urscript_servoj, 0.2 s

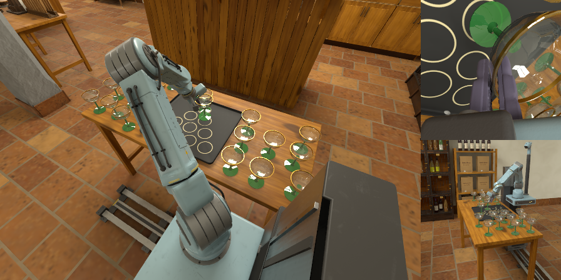R joints 26 46 -36 96 -4 40 -36, 378 -478 127, -20 -35 -92, -46 -80 40, 7. Torso joints 463. Base. Camera -23 117 707, 31 -57 -76, -88 -48 0
servoj([0.4495, 0.8108, -0.6334, 1.6791, -0.0732, 0.7013, -0.6273])
rq_move(232)
set_torso([0.463])
set_base([0.000, 0.000, 0.0000])

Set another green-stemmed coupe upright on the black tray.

servoj([0.4655, 0.8252, -0.6154, 1.6919, -0.0532, 0.6645, -0.6217])
rq_move(255)
